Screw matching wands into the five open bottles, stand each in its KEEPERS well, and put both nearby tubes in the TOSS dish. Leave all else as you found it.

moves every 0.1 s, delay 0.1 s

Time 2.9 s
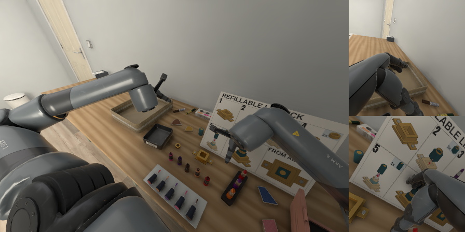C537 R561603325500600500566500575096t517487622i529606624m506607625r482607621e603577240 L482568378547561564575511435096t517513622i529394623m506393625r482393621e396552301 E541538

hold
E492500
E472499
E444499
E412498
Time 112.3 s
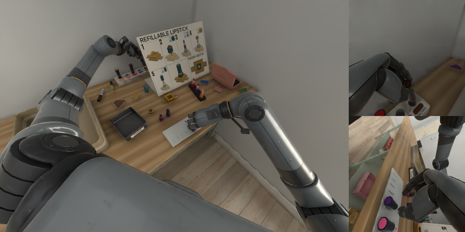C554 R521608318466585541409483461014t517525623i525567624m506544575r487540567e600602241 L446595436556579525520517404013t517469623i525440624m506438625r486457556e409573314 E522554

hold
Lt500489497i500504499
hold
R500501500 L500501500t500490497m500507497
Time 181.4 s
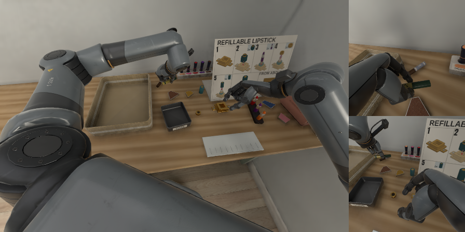C554 R555586328445582484491513599017t517523624i526569625m506544575r487541566e616585236 L492599377515596522578502438003t516469623i524443625m506455564r487458557e419548326 E522554

L500496451495519505500
L506502455495518505500i499513495
L510507456495518505500
L513510457496517505500
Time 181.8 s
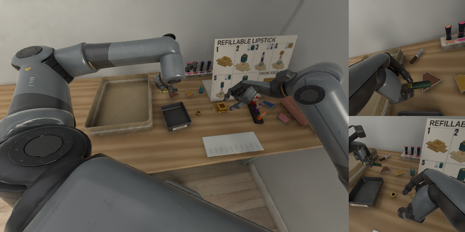C554 R555586328445582484491513599017t517523624i526569625m506544575r487541566e616585236 L493600356512599512558503419003t516469623i524443625m506455564r486458557e414545322 E522554

L514511459496517504500
L513510462496516504500t503491498i499509496
L511510466497513504500t503493498i499508497m500500499
L507506480498508502500t503495499i499506498
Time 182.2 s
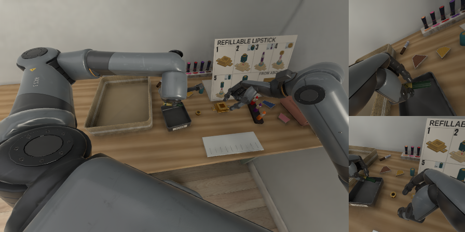C554 R555586328445582484491513599017t517523624i526569625m506544575r487541566e616585236 L498604339508600505537502407003t516469623i524443625m506455564r486458557e416547324 E522554

Lm500500501r500500501
hold
hold
hold
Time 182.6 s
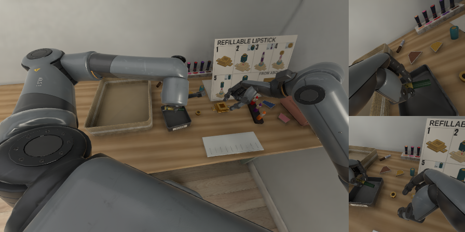C554 R555586328445582484491513599017t517523624i526569625m506544575r487541566e616585236 L499605337507600504535501406004t517470623i524443625m506455564r486458557e417547324 E522554

L501503499
L501506499
L500511500
L500515500
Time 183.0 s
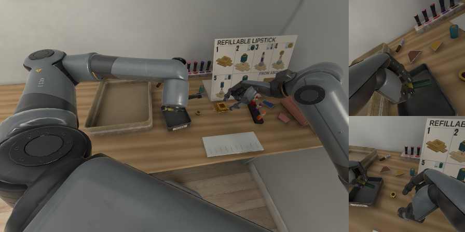C554 R555586328445582484491513599017t517523624i526569625m506544575r487541566e616585236 L499607337507600504535501406004t517470623i524443625m506455565r486458557e417549324 E522554

L501518499500499500500
L501518499
L500516500
L500513500
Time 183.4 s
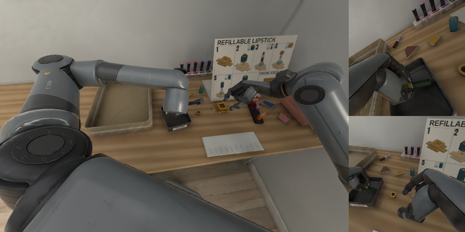C554 R555586328445582484491513599017t517523624i526569625m506544575r487541566e616585236 L499615337507600504536501407004t517470623i524443625m506455565r486458557e418552325 E522554

L500509500
L500506500t502495499i500505498
L500504500t501498500i500501500
Lt500501500i500499500
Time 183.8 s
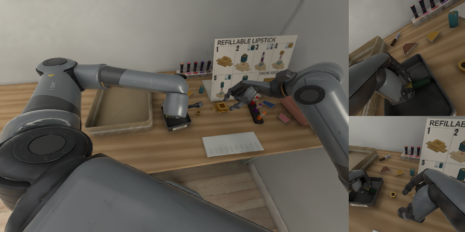C554 R555586328445582484491513599017t517523624i526569625m506544575r487541566e616585236 L500618337507600504536501407005t517470624i524442625m506455565r486458557e419554325 E522554

Lt500501500i500499500
Lt500502500i500498500
Lt500502500i500497500
Lt500505500i501493500m500500502r500501501
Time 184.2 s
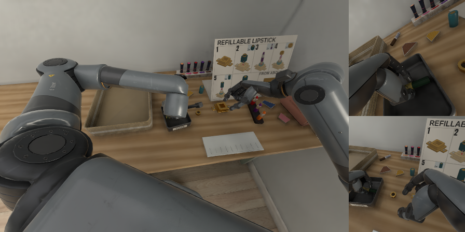C554 R555586328445582484491513599017t517523624i526569625m506544575r487541566e616585236 L500618337507600504536501407008t517472624i525440625m506455565r486458557e419554325 E522554

Lt500504500i501493500m500501505r500501505
Lt500501500m500501507r500501505
Li500498500m500501507r500501506
Lm500500505r500501505
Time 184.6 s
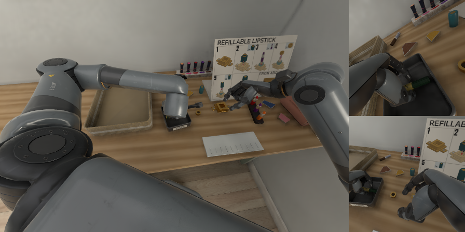C554 R555586328445582484491513599017t517523624i526569625m506544575r487541566e616585236 L500618337507600504536501407013t517475624i525433625m506456571r487459563e419554325 E522554

L500499500m500500503
L500494500
L500488500m500500501r500500501
L500482502500499500500
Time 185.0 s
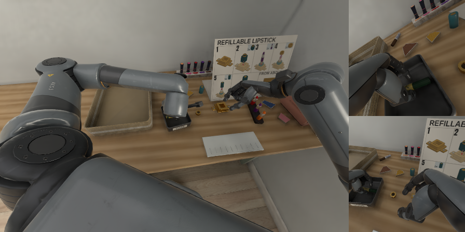C554 R555586328445582484491513599017t517523624i526569625m506544575r487541566e616585236 L499616337507600504536501407013t517474624i525433625m506456574r487460566e418553325 E522554

L500477507500498500500t499502500i500498500
L500477517500494500500t499503500i500497500
L500481528500490500500
L498487541499486500500t500502500i500498500
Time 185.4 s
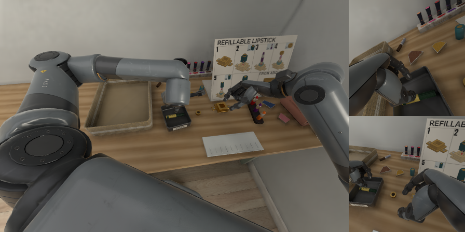C554 R555586328445582484491513599017t517523624i526569625m506544575r487541566e616585236 L500606345507600505544501410017t517477624i526431625m506456575r487460567e419549325 E522554

L496492550500483500500
L492496555500481500500
L487499556500481500500
L482501554501482500500
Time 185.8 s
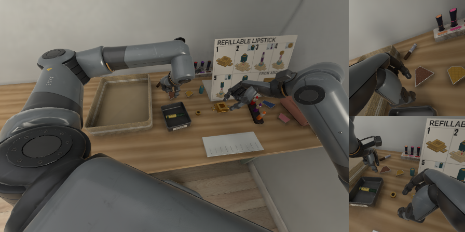C554 R555586328445582484491513599017t517523624i526569625m506544575r487541566e616585236 L496604368505600505567500426018t517477624i526430625m506456575r487460567e424549328 E522554

L479503553501482500500
L479505551501483500500
L480507549501484500500
L482508547501484500500
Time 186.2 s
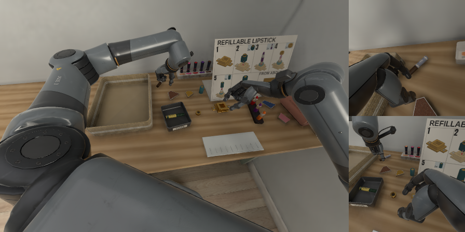C554 R555586328445582484491513599017t517523624i526569625m506544575r487541566e616585236 L487606390504600507584501446018t517477624i526430625m506456575r487460567e430551330 E522554

L484508545501485501500
L485508541501487501500
L487507536501488500500
L492504521501493500500
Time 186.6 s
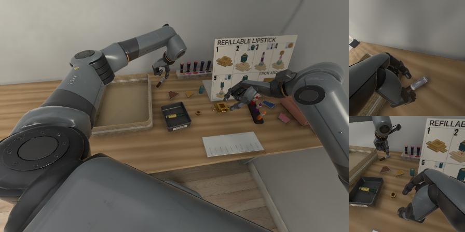C554 R555586328445582484491513599017t517523624i526569625m506544575r487541566e616585236 L481610409502600507594501465018t517477624i526430625m506456575r487460567e442552333 E522554

hold
L500499501502500500500
hold
L500501500t500499500i500501500
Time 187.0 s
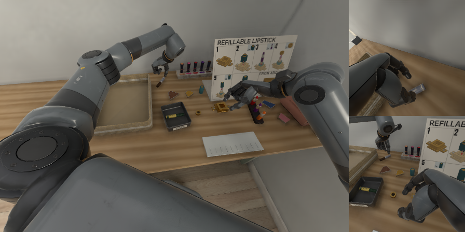C554 R555586328445582484491513599017t517523624i526569625m506544575r487541566e616585236 L480610411501600508594501467018t517477624i526430625m506456575r487460567e443552333 E522554

L499504500
L499507500
L499511500
L499515499501500500500
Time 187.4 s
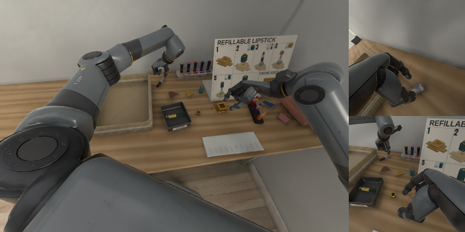C554 R555586328445582484491513599017t517523624i526569625m506544575r487541566e616585236 L480613411501600508594502467017t517477624i526431625m506456575r487460567e443554333 E522554

L499517499
L500516500t500497500i500503500
L500511500t500495500i499506500
L500507500t500495500
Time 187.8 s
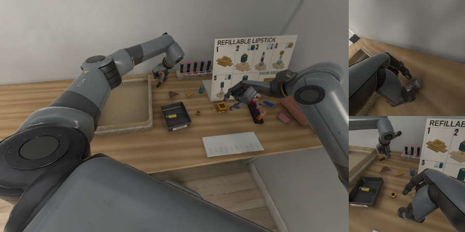C554 R555586328445582484491513599017t517523624i526569625m506544575r487541566e616585236 L480619410501600509594502467013t517474624i525433625m506456575r487460567e443556333 E522554

L500504500t500496500i499506500
Lt500496500i499506500
L499502500t500496500i499506500
Lt500495500i499506500
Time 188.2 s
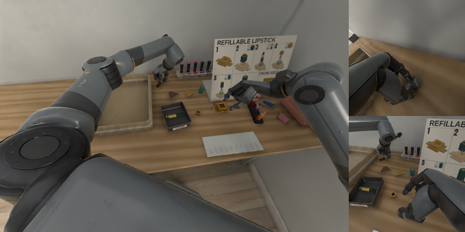C554 R555586328445582484491513599017t517523624i526569625m506544575r487541566e616585236 L480620411502600509594502467006t517471624i525440626m506456575r487460567e443557333 E522554

Lt501497499i500504499
Lt501491497i499508496m500500498r500500498
Lt501486495i499513494m500500497r500500497
Lt502484495i499513494
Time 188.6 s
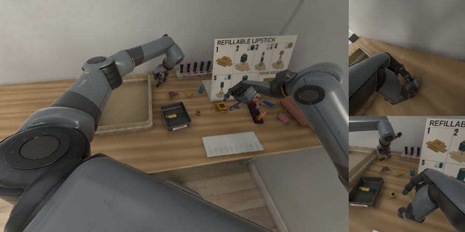C554 R555586328445582484491513599017t517523624i526569625m506544575r487541566e616585236 L480620411502600509594502467004t516470623i524442625m506456573r487460565e443557333 E522554

Lm500500497r500500497
L499498500t503486496i499513495m500500497r500500497
L499494499m500500497
L500487498500501501500m500500497r500500497
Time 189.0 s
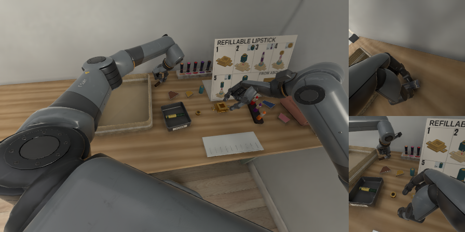C554 R555586328445582484491513599017t517523624i526569625m506544575r487541566e616585236 L480619410501600509594502467003t515469623i524443624m506456569r487460562e443556333 E522554

L502482495500502500500
L506479488500504500500t505486496m500500497r500500497e489496499
L510480479500506500500e485495498
L515484468500508500500m500500497r500499498e482493497
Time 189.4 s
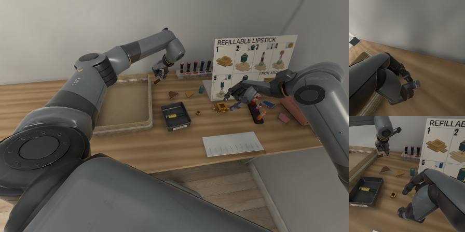C554 R555586328445582484491513599017t517523624i526569625m506544575r487541566e616585236 L482611405502600509592502461003t515469623i524442625m506456566r487460558e438553332 E522554

L519488460500511500500e482495496
L522491454499513500500
L522493451499515500500m500499499r500499499
L521496449499517501500
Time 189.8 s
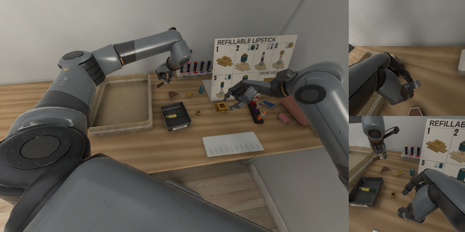C554 R555586328445582484491513599017t517523624i526569625m506544575r487541566e616584236 L491606386504600509583502444003t515469623i524442625m506456564r487458557e430551330 E522554

L520496447499519501500
L518497446499520500500
L517498447499520500500
L516498448499519500500
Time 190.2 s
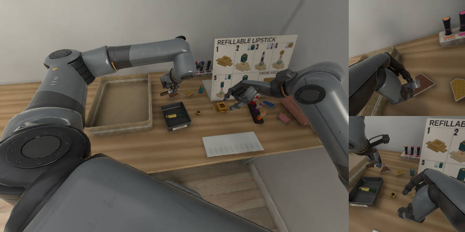C554 R555586328445582484491513599017t517523624i526569625m506544575r487541566e616584236 L499605363505600508563503422004t515469623i524442625m506455564r487458557e424549328 E522554

L515497450499517500500
L513496453499515500500
L512496456499513500500
L511496460499511500500e510488504
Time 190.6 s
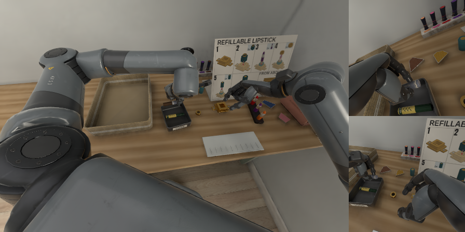C554 R555586328445582484491513599017t517523624i526569625m506544575r487541566e616584236 L504603342507600506543502410004t515469623i524442625m506455564r487458557e424548328 E522554

L509497465500509500500e511481504
L505498480e508486503
Re500500500 L502499493499501500500
hold
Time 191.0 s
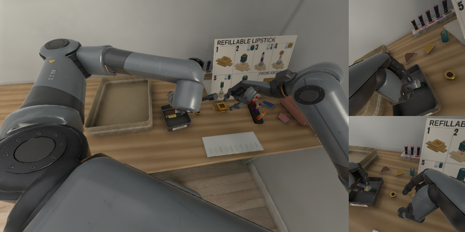C554 R555586328445582484491513599017t517523624i526569625m506544575r487541566e616585236 L507603332507600506536503407004t515469623i524442625m506455564r487458557e428544329 E522554

hold
L500499501
hold
L500502500500502500500
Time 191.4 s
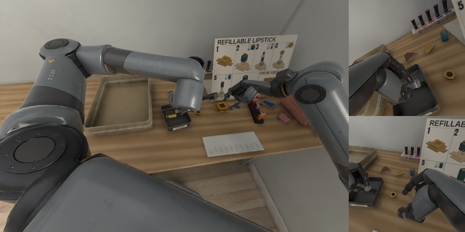C554 R555585328445582484491513599017t517523624i526569625m506544575r487541566e616584236 L507602332507600505536502407004t515469623i524442625m506455564r487458557e427544329 E522554

L500504500500504500500t506486496r500499500
L500508499499507500500
L501513498499511500500
L501517498500512500500
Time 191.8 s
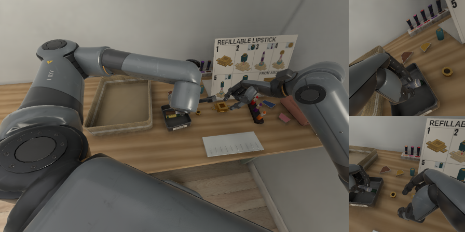C554 R555585328445582484491513599017t517523624i526569625m506544575r487541566e616584236 L507606332508600503526501403004t517469623i524442625m506455564r486457557e425544328 E522554

L500519498500510500500
L500518499500506500500
L500516499
L500514499500501500500
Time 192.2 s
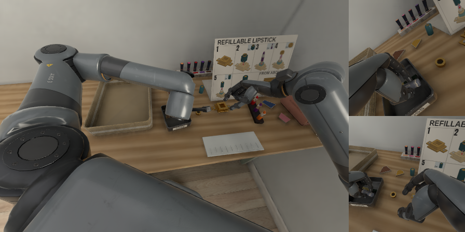C554 R555585328445582484491513599017t517523624i526569625m506544575r487541566e616584236 L507614331508600502516501401004t517469623i524442625m506455564r486457557e423547327 E522554

L500511500
L500508500t501493498i499507497
L500504500t499500500i500501500
L500502500t500501500i500499500
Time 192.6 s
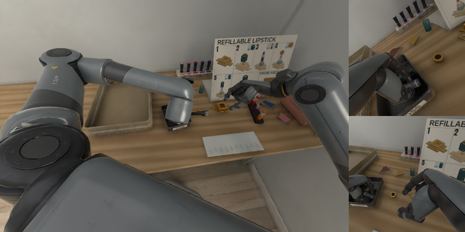C554 R555585328445582484491513599017t517523624i526569625m506544575r487541566e616584236 L507617331508600502515501401005t517470623i525442625m506455564r486457557e424549328 E522554

Lt501502500i500498500
L500501500t501502500i500498500
Lt500502500i500497500
Lt500502500
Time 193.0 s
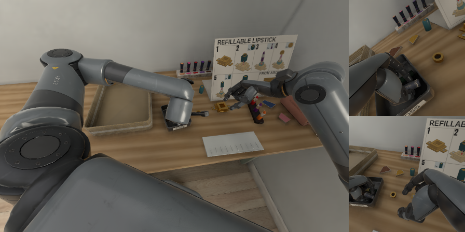C554 R555585328445582484491513599017t517523624i526569625m506544575r487541566e616584236 L507618331508600502515501401009t517472623i525439625m506455564r486457557e424549328 E522554

Lt500501500i500497500m500500501r500500501
Lt500499500i500497500m500500502r500501502
Lt500499500m500501504r500502504
Lm500501504
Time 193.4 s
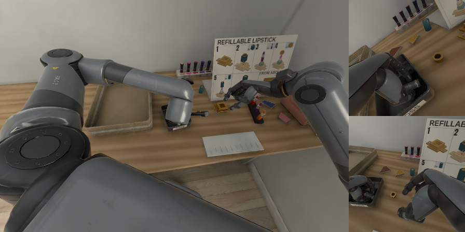C554 R555585328445582484491513599017t517523624i526569625m506544575r487541566e616584236 L507618331508600502515501401010t517472623i525436625m506455566r487458559e424549328 E522554

Li500499500m500501504r500501503
hold
L500497500
L500491500
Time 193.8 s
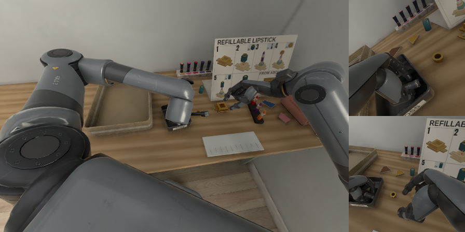C554 R555585328445582484491513599017t517523624i526569625m506544575r487541566e616584236 L507617331508600502515501401010t517472623i525435625m506456570r487459561e424549328 E522554

L501485501t500501500m500500502r500500502
L502480503500501499500m500500504r500501504
L507478508499502498500m500500504
L514478516498505496500r500500503
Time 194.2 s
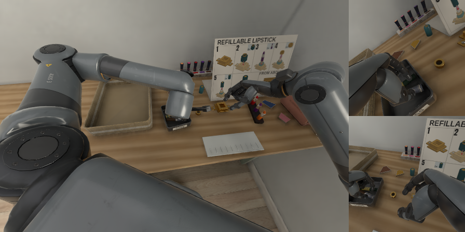C554 R555585328445582484491513599017t517523624i526569625m506544575r487541566e616584236 L509609333510600502514500401011t517473623i525435625m506457573r487460565e423545327 E522554

L522483525497508494500m500500502
L530488535497511492500r500500501
L532491542496514490500
L527491546495515489500
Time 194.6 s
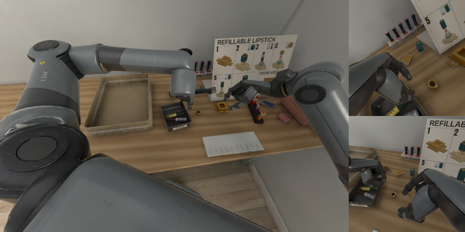C554 R555585328445582484491513599017t517523624i526569625m506544575r487541566e616584236 L521604347520598494498494400011t517473623i525435625m506457575r487460566e422544327 E522554

L514488545496515488500
L498484539497515488500
L483480530497513489500
L472476518497510491500
